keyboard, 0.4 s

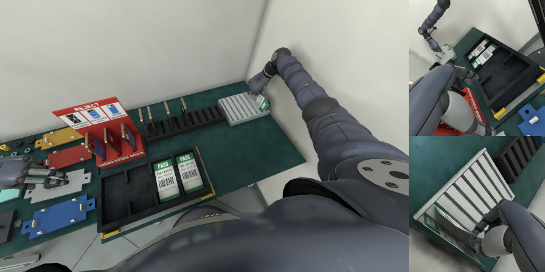R 291 579 625, 31 87 40, -84 44 -31, 0, tips 15 41 124, 17 54 125, 6 43 71, -10 40 63, -21 39 57. L -475 462 116, 17 98 6, -97 17 -17, 90, tips 15 6 124, 24 -100 125, 6 -99 125, -10 -40 66, -22 -39 60. Base. Camera 674, 0 85 52, 100 0 0

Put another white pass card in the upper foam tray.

R> a29 r42 s44 k3 l1 middle 0 0 -4 ring 0 0 -3 little 0 -1 -3
